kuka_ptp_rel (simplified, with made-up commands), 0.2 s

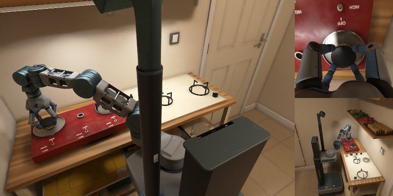R joints -28 -25 47 46 -1 86 10, 509 485 111, 0 0 -100, 72 70 0, 71, tips 0 -46 156, 45 0 157, 0 44 157, -45 0 157. Torso joints 553. Base. Camera -341 304 711, 74 -35 -57, -45 -89 -3

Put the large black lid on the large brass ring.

PTP_REL {A1 -0.09, A2 0.07, A3 0.22, A4 -0.18, A5 0.00, A6 -0.02, A7 0.02}
GRIP(72.3)
SET_thumb({thumb_x 0.0, thumb_y -20.2, thumb_z 4.7})
SET_index({index_x 30.2, index_y 1.0, index_z 9.1})
SET_middle({middle_x 0.0, middle_y 30.1, middle_z 9.9})
SET_ring({ring_x -29.2, ring_y 1.0, ring_z 9.0})
